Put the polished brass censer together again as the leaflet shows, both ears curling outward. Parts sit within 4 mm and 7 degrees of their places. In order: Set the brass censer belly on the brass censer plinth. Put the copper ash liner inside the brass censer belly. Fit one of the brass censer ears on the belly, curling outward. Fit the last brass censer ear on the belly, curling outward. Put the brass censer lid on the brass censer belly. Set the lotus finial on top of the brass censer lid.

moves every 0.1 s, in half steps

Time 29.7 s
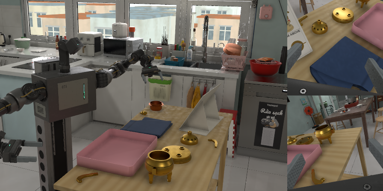C516 R394654562599507510510507401110e293653615 L520636803526550417404513477110e451635882

hold
B504500503
B514500509
B528500519
B541501528
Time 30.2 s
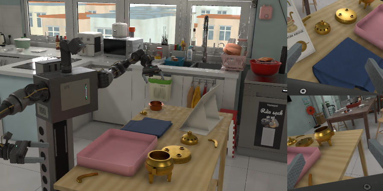C516 R406654558599506513513506401110e301653609 L524636803530549418405514474110e452635880

R509506496 L507504496 B551502535
R509502498 L504502499 B559502539
B562502540
B562502541
B560502540
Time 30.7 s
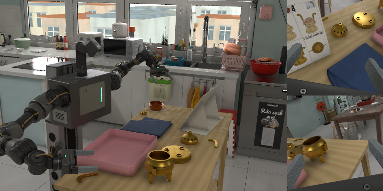C516 R460654545596507528528507404110e346653581 L540636805541550424409513460110e457635870

B553502535
B543501529
R495498503 B531501521
R491496502 B517501511
R489496502 L493498503
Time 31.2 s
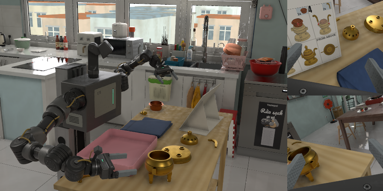C516 R490655541593507536535507407110e378653566 L549636807547550427413513453110e460635865

hold
hold
hold
hold
hold
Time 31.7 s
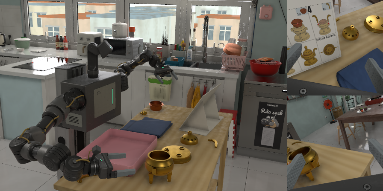C516 R489655541593507536535507407110e377653566 L549636807547550427413513453110e461635865

L498498500
hold
hold
hold
R509490496501504504460 B500500500
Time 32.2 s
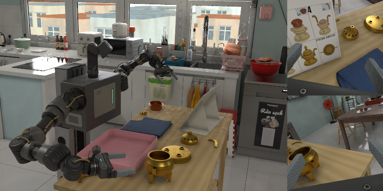C516 R489654541593507535535507407110e377653566 L548636807547550427413513453110e461635865

R518476492502508509460
R534454487501514515460
R549440485502520519460
R559426483505526524462
R563426484504528526500
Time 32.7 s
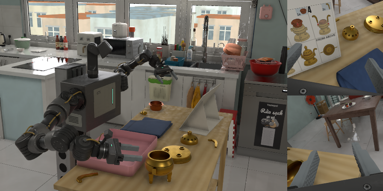C516 R501640538596521520517514403050e386647563 L548636807547550427413514453110e461635865

R565424486504528528500
R566426491504528528500
R566424499504528528500
R569428506504528528500e600410505
R570434516504528528500e593398513
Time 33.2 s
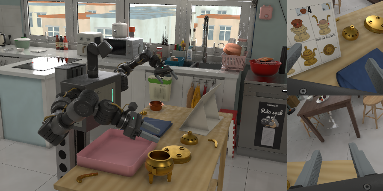C516 R518622537590544499489519402048e411630561 L548636807547550427413514453110e461635865

R570438526504528528500e589390525
R569450541504528528500e582390535
R563466554502528527500e578396543
R554490568502528527500e567408546
R542512577504528526500e559422547
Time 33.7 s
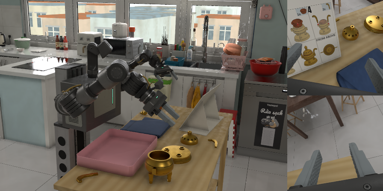C516 R534613550574564480462516409048e432603570 L548636807547550427413513453110e461635865

R523536579504528526500e545436543
R510552580504528526500e543444543
R493568576504528528500e538454540
R484576570506528528500e536460539
R474584566506528528500e536462541
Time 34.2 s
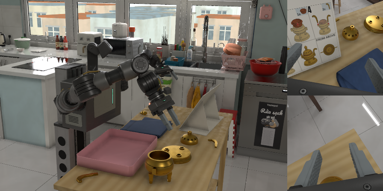C516 R534629570550580467437507422048e442589581 L548636807547550427413513453110e461635865

R469586561506528526500e535466543
R463586555504528526500e535470543
R457586552506526528500e540476542
R456586549506526528500e543480545
R457586545504526526500e543484547
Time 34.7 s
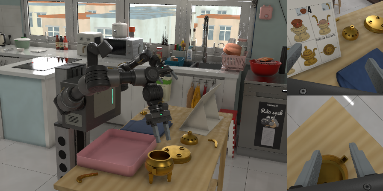C516 R524652584520590461420492440048e452582592 L548636807547550427413514453110e461634865

R458580540505524524500e541488546
R459570534505522522500e538494540
R463562528504520519500e535500535
R468552523504516517500e530502530
R477538517503512513500e522502521
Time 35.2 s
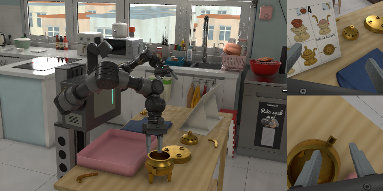C516 R514669592497593462413479455048e461581602 L548636807547550427413513453110e461635865

R487522511503506507500e513500513
R493510504
hold
R500500500500500500500
R500500500
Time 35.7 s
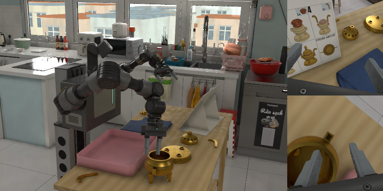C516 R513671593495593463413478456048e463581603 L548636807547550427413514453110e461635865

R500502500
R501508502
R503518505500502500500
R504530509
R500538508
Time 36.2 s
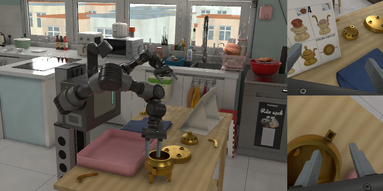C516 R514675594494593463413477457048e465583603 L548636807547550427413513453110e461635865

R494540507
R490538506
R487538505
R487538503
R489534504
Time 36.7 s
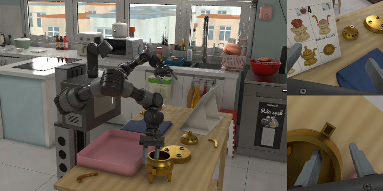C516 R511684595494593463413478457048e467589601 L548636807547550427413513453110e461635865

R491530504
R493518503
R496512501
hold
hold
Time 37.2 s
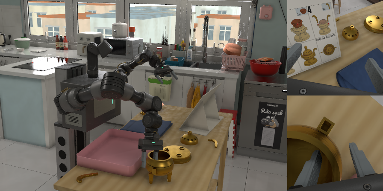C516 R510689596495593463413478457048e467592600 L548636807547550427413513453110e461635865

R500500500500500500460
R500500500500500500460
R500500500500500500460
R500498500500500500460
R500498500500500500473
hold
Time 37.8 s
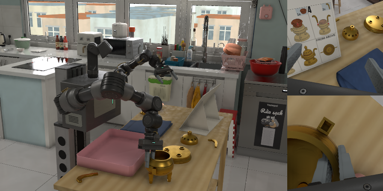C516 R510689596494593463413477457012e468592600 L548636807547550427413513453110e461635865

R500500500
hold
hold
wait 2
R500492500
R500482500
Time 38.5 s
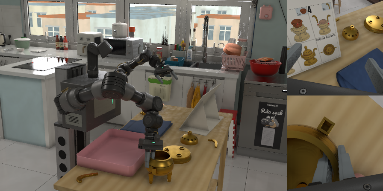C516 R509689596493592462413476457011e468592600 L548636807547550427413513453110e461635865

R500466500e483472502
R501450504501496496500
R499436512501488494500
R496436516503480495500
R496440518503472495500
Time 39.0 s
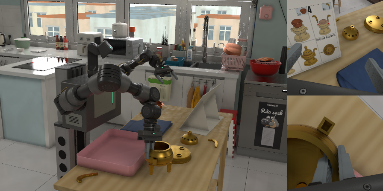C516 R509677597498593462418477448011e463584601 L548636807547550427413513453110e461635865

R497446524501466496500
R500448529501462496500
R501448533501460496500
R501448533503460497500
R502450535503462497500
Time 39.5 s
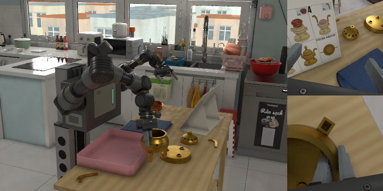C516 R509665605512592463441477422011e455574602 L548636807547550427413513453110e461635865

R506450536503462497500e472468508
R507454539502462499500e473470510
R508454543502460499500e473474508
R510456545503460497500e474480504
R512458546503462497500e478480505
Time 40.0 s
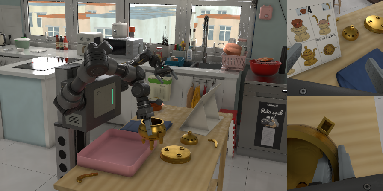C516 R512655615525592469472476407011e448567604 L548636807547550427413513453110e461635865

R512462544504462499500e483486504
R516464547504460499500e485488505
R517466549503460497500e487490505
R519468552503460497500e492492506
R519470550504462499500e497494505
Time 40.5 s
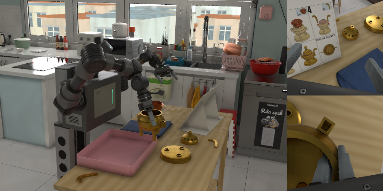C516 R516647627535591479507475403011e446563606 L548636807547550427413513453110e461635865

R521474550504462499500e499498504
R523478551504462499500e505500505
R525480551504460499500e509504506
R525480551504460501500e511504507
R526484549502462500500e514504509
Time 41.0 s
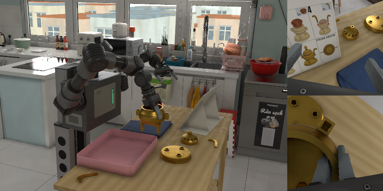C516 R523643640540591492541475412011e447563608 L548636807547550427413513453110e461635865

R527486551502462499500e516504510
R529490552504460499500e521508509
R528494548504460501500e522512509
R528496548503460503500e526514512
R528498546503462503500e530514513
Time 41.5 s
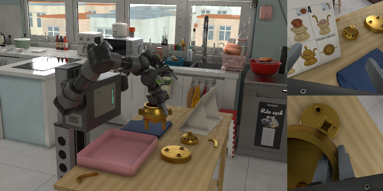C516 R532643653540591507570474433011e453565611 L548636807547550427413513453110e461635865

R530500546502462500500e532516514
R531504544502462500500e533518516
R529506542502462500500e533518518
R530510540503460503500e536520521
R532512538501460502500
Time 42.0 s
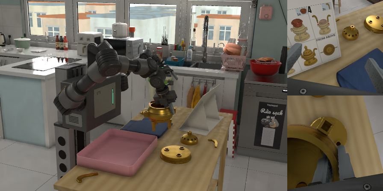C516 R540646664536591520589474462011e461569615 L548636807547550427413513453110e461635865

R533516536501460502500
R531518534501462502500
R530522532501462502500
R531522528500462502500
R530524523500460502500
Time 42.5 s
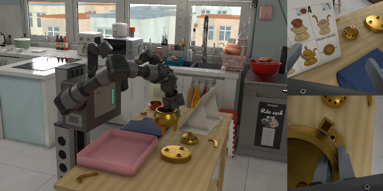C516 R550653672527591532596473496011e471576622 L548636807547550427413513453110e461635865

R530528521500462502500
R528530519500462502500
R525534514499462504500
R524534510497462503500
R523534507498464501500
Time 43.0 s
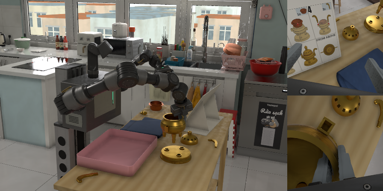C516 R558663676514591539591473531011e481586630 L549636807547550427413513453110e461635865

R521536505498468501500
R514536501500476502500
R508532500498486501500
R500522498497492503500
R497512497497498503500
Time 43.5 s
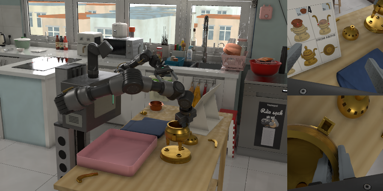C516 R561673677508591541585472545011e487595636 L549636807547550427413513453110e461635865

hold
R496496499497500505500
R496492499
R496492501497500505500
hold
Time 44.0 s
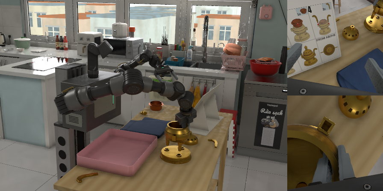C516 R561674677507591540585473546011e488596637 L549636807547550427413513453110e461635865

hold
hold
R497494497497500505500
R497498497
R494506499
R492510498497498503500
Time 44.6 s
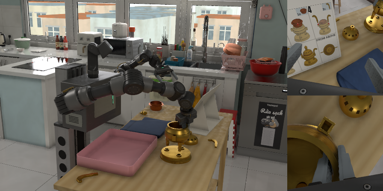C516 R561675677507592539585474546011e488597638 L549636807547550427413513453110e461635865

R492512498497498505500
R494510499495498505500
R496506501
R496502501497500503500
R494506499
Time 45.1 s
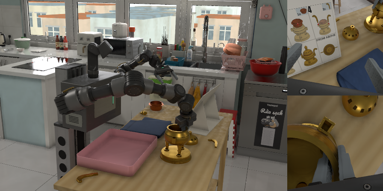C516 R561679677505592538585476547011e489599638 L549636807547550427413513453110e461635865

R495506497
R497504497
R497500497
hold
R497498497
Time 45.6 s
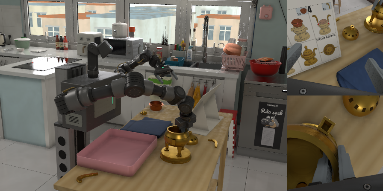C516 R561681677505592538585476547011e490600638 L549636807547550427413513453110e461635865

hold
hold
hold
R495492497
R493490496
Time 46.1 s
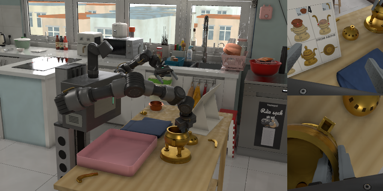C516 R561681677505592539585475547011e490600638 L549636807547550427413513453110e461635865

hold
R493492496
hold
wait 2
R495494497
R497498497
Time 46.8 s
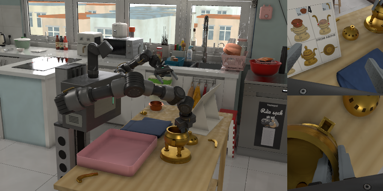C516 R560681677506592539585475547011e489600637 L549636807547550427413513453110e461635865

R497500497
hold
R494502499498498501529
hold
hold
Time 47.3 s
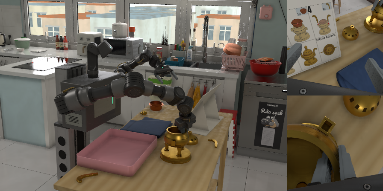C516 R560682677506592538584475547021e489600637 L548636807547550427413513453110e461635865

hold
hold
hold
R498498500500500500500
R496488499
